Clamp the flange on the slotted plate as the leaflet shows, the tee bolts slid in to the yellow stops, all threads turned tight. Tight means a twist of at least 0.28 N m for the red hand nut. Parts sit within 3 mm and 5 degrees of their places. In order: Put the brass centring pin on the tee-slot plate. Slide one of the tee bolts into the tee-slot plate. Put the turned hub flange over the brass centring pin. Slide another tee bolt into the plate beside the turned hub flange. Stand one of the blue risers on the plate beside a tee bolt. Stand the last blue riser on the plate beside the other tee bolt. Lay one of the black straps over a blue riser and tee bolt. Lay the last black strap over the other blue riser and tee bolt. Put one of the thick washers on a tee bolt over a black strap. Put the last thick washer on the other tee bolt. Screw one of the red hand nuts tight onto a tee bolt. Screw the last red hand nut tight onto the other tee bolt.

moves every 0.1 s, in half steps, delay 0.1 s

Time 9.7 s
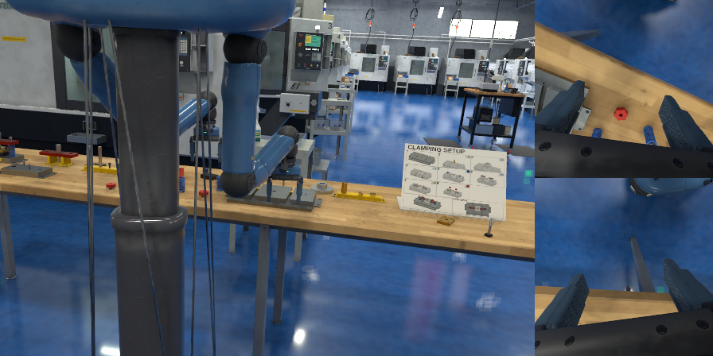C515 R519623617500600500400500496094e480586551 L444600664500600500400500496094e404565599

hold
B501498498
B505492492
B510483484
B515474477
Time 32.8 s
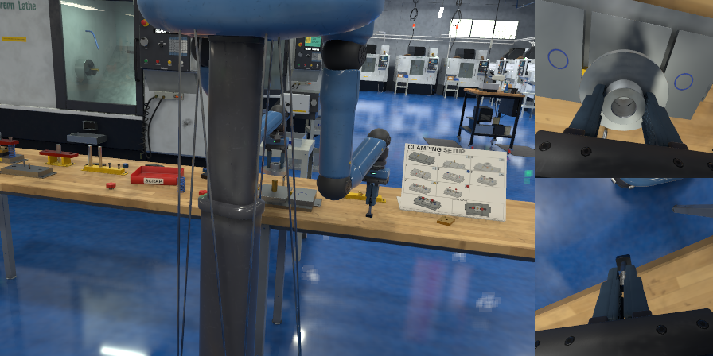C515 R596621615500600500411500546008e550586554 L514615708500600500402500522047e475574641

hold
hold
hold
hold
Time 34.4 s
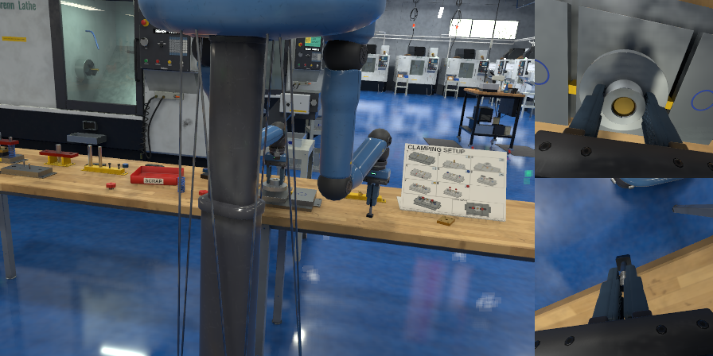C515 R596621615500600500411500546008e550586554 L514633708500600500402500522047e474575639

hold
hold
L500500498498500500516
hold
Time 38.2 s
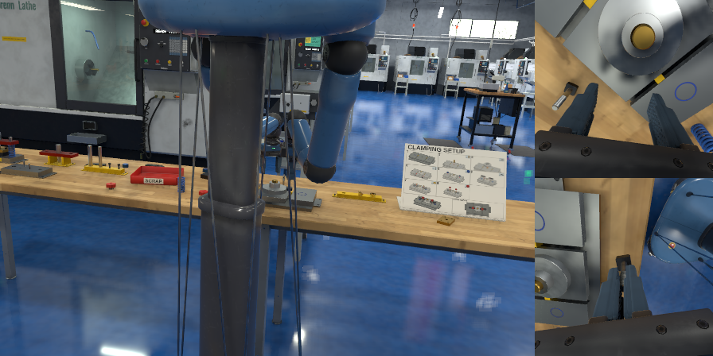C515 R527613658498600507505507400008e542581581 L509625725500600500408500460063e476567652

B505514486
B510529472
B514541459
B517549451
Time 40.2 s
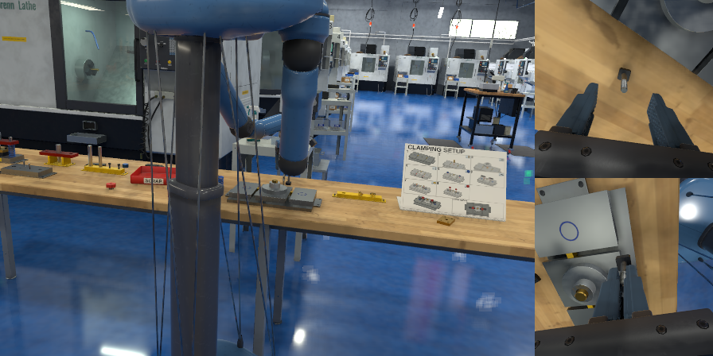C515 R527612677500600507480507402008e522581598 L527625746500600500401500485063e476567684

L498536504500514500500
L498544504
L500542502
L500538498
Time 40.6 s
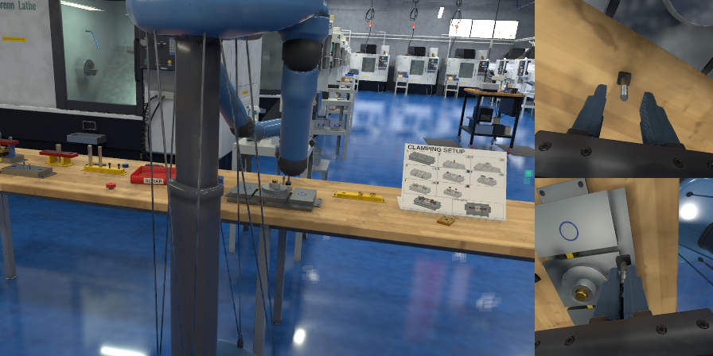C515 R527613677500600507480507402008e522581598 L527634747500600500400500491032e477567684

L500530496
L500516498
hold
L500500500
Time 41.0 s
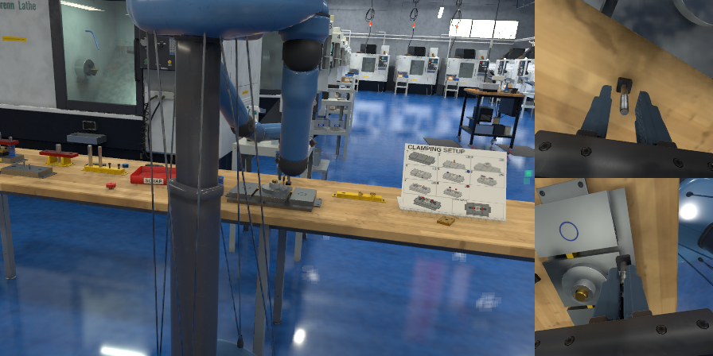C515 R527612677500600507480507402008e522581598 L527638746500600500400500491032e477566685

hold
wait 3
L500498502
hold
hold
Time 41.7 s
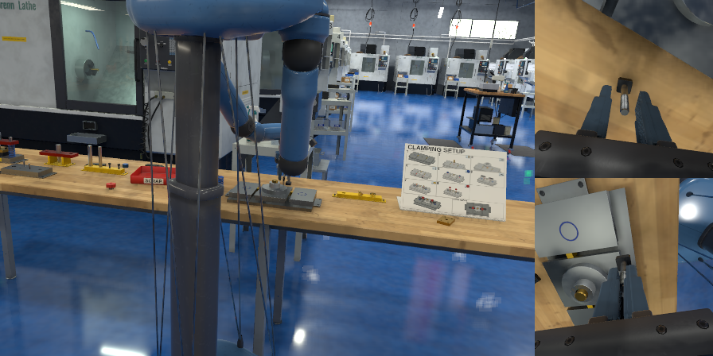C515 R527612677500600507480507402008e522581598 L527638746500600500400500491032e477566685

hold
L500500498500502500468
hold
L500500500500500500500
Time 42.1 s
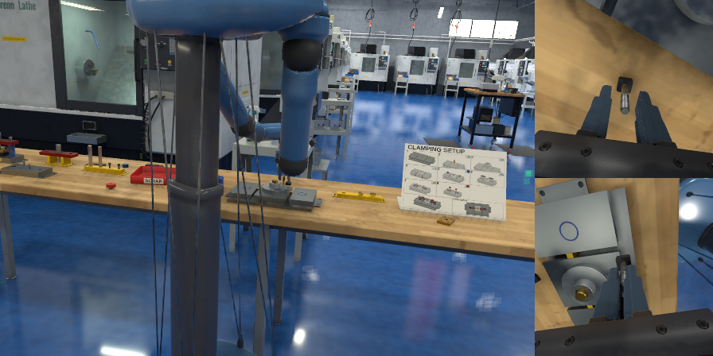C515 R527613677500600507480507402008e522581598 L527638746500600500400500492032e477566685

L500498500
hold
hold
R500508498 L496488496500502500500
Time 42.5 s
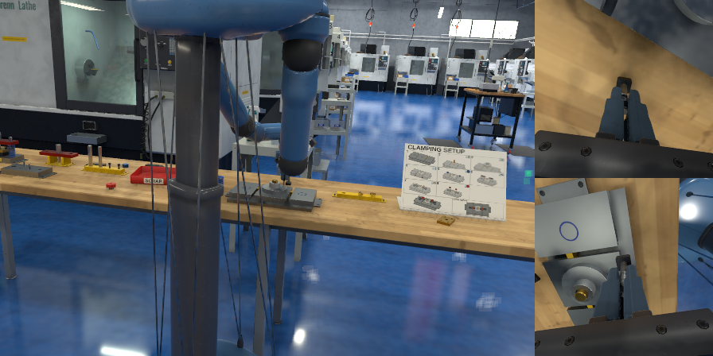C515 R527613677500600507480507402008e522581598 L527638746500600500400500491009e477566685

R500524498496500500500 L490468490502506500500
R498542496494500500500 L475452475502514498500
R498554496492500500500 L456442458504524498500
R498554494494498500500 L440444447506532498500
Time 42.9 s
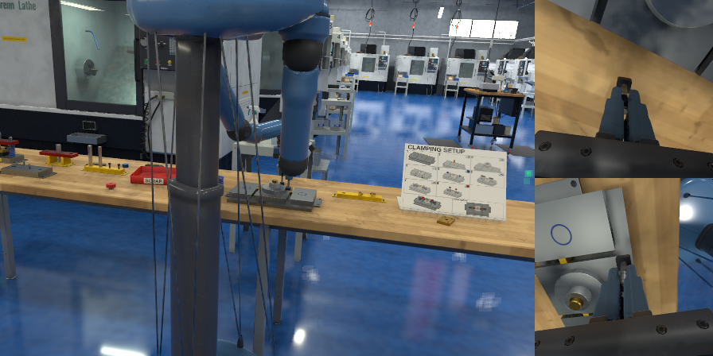C515 R527621677500600503480503402008e522581597 L521629741502600502400502502009e470573677

R498540496496498500500 L433452439506536498500
R498524496496500500500 L429460433506538500500
R500510498 L429464433508540500500
L429466435508540500500
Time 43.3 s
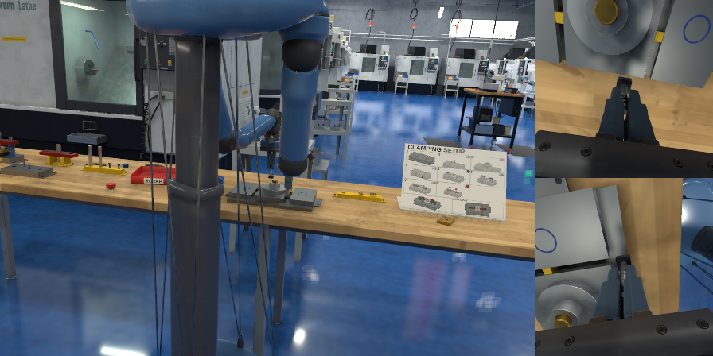C515 R527628676500600500480500402008e522581597 L508620729504600507404502527009e460580666

L429464435508540500500
L429464435508540500500
L429464435510538502500
L439468443508534502500
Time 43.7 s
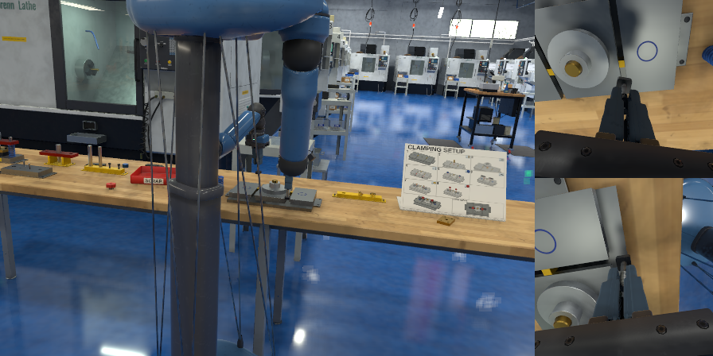C515 R527628676500600500480500402008e522581597 L493612715508599512416500554009e448585650

L454476456506526502500
L471486473504516502500
hold
hold
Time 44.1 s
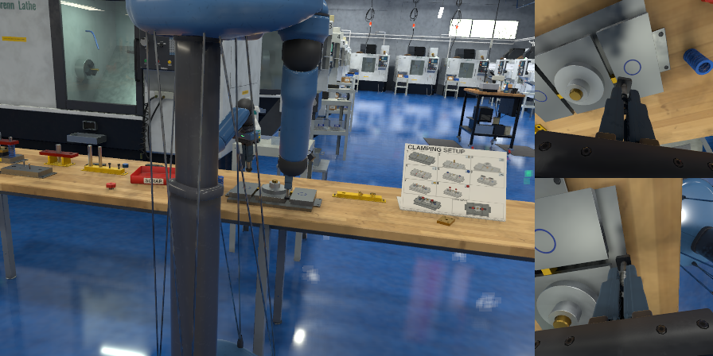C515 R527628676500600500480500402008e522581597 L484608707509598515426497567009e440586639

hold
L500500500
hold
hold
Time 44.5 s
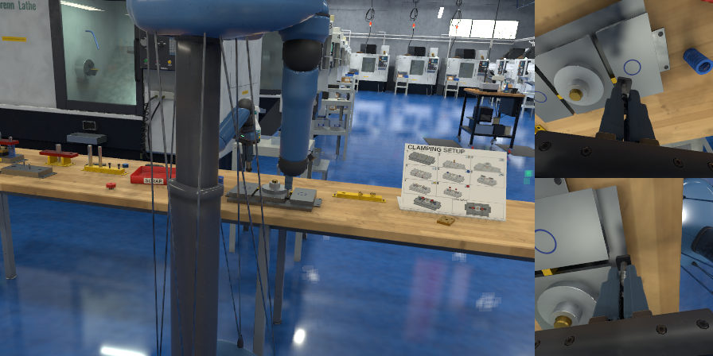C515 R527628676500600500480500402008e522581597 L484608707509598515426497567009e440586639

R498498498 L498500498
hold
hold
hold
R502514504
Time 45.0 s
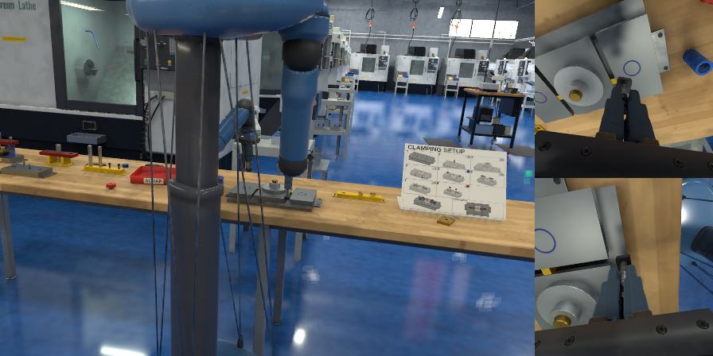C515 R527628676500600500480500402008e522581597 L484608707509598515426497567009e440586638

R504528508
R502528506502500498500
R500520504
R500516502
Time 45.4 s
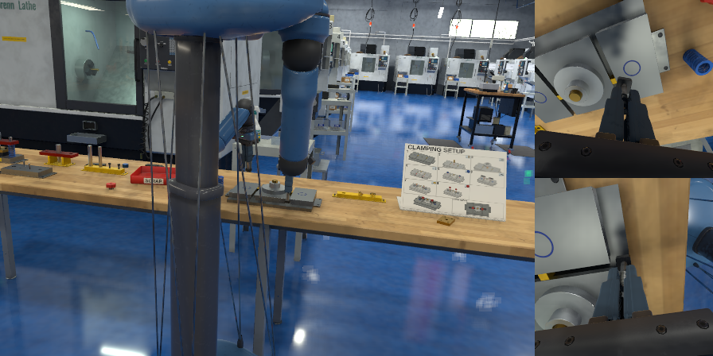C515 R527632677500600500480500402008e522581597 L484608707509598515426497567009e440586638

R500514500
R500508500
hold
hold
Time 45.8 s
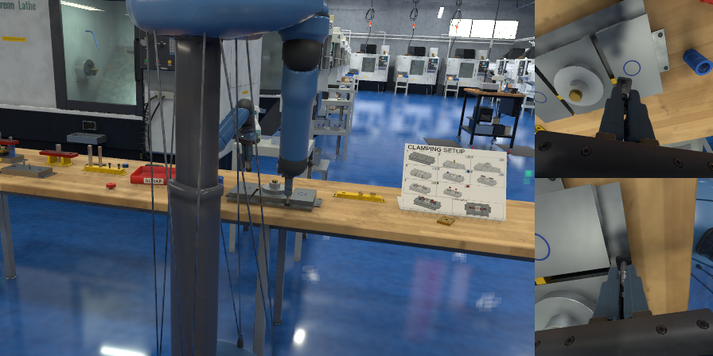C515 R527635677501600500480501402008e522581597 L484608707509598515426497567009e440586638

R502500508
R505500518
R505498528
R506498534
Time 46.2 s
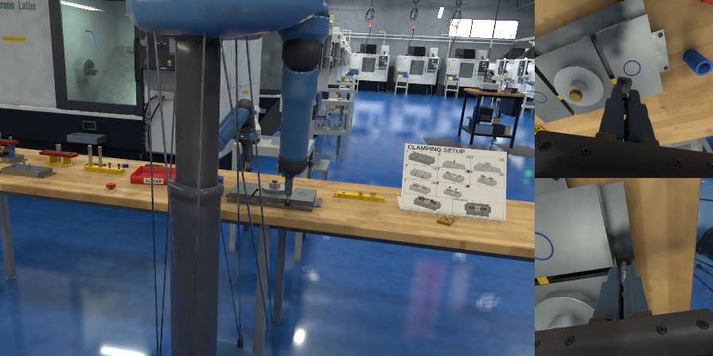C515 R528635679501600500480501402008e523580599 L484608707509598515426497567009e440586638

R510500546
R512498551
R513498555
R513498555
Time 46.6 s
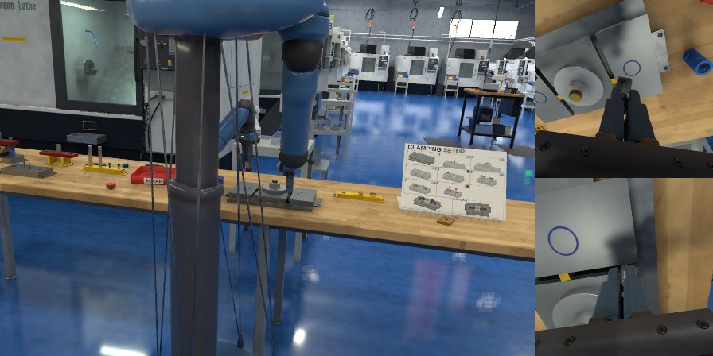C515 R530635690500600500480500402008e524575612 L484608707509598515426497567009e440586638

R512498553
R510498548
R508498538
R505498528
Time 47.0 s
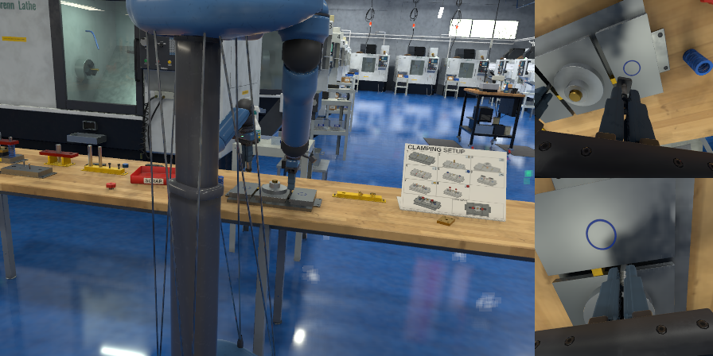C515 R532635700500600500480500402008e525569621 L484608707509598515426497567009e440586638

R503498516
hold
hold
hold
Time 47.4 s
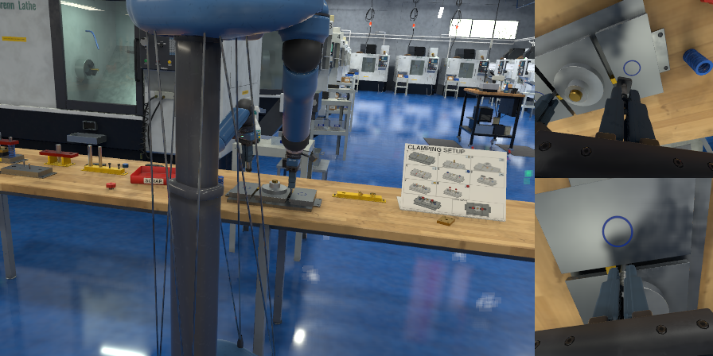C515 R533635704501600500480500402008e526566625 L484608707509598515426497567009e440586638

hold
hold
R500500500500500500530
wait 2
R500498500
hold
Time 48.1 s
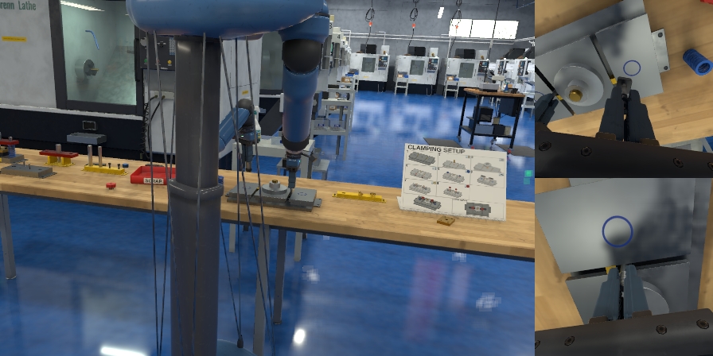C515 R533635704501600500480500402008e526566625 L484608707509598515426497567009e440586638

hold
hold
hold
R500486500 L502506490498512502500
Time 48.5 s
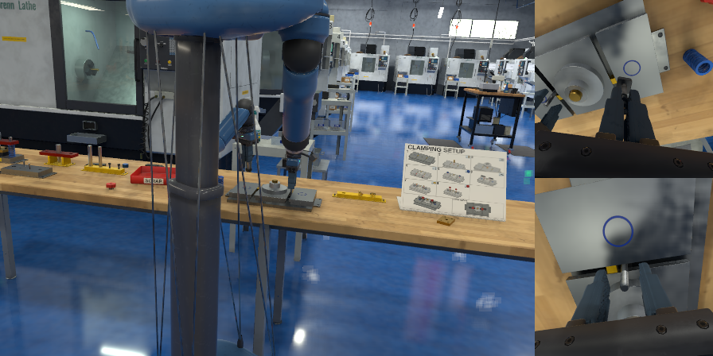C515 R533635704501600500480500402038e526566625 L484608707509598515426497567009e440586638

R500462500 L505520476498532508500
R506444490500506500500 L510534458497556512500
R515438471500518500500 L513548441495576514500
R528452449500532500500 L515554431493586514500
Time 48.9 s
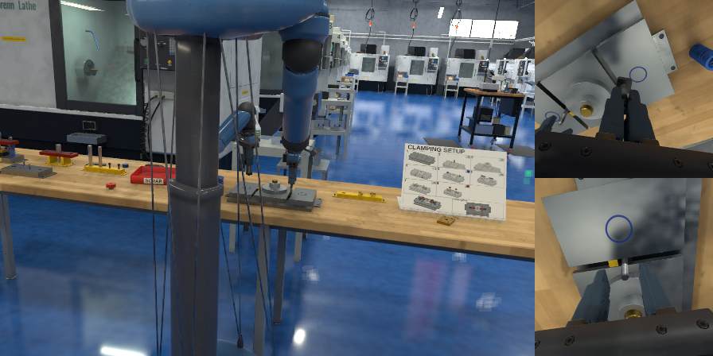C515 R533628703501600500478500402038e526567623 L485613702507599511444494583009e438586636

R541476428500548500500 L517554429491590512500
R548494414500558502500 L515548439490578508500
R552502408498562502500 L510536456492558506500
R552502408498562500500 L507520474494536504500
